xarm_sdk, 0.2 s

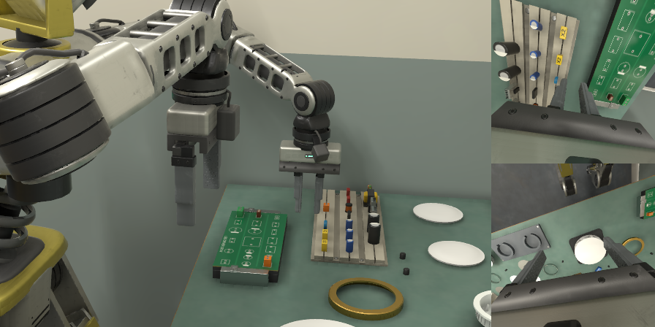R 313 -137 1070, 0 0 -100, 0 100 0, 110. L 393 363 863, 0 -1 -100, -100 -8 0, 24. Base. Camera 527 -961 1411, -18 93 -33, 98 20 2
right.set_servo_cartesian([312.6, -137.4, 1069.7, -180.0, 0.0, 180.0])
right.set_gripper_position(850)
left.set_servo_cartesian([392.5, 363.4, 862.8, -180.0, -0.4, -85.4])
left.set_gripper_position(185)
base.move(0.0, 0.0, 0.0)

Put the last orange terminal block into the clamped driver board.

left.set_servo_cartesian([405.2, 415.0, 862.9, -179.9, -0.1, -85.5])
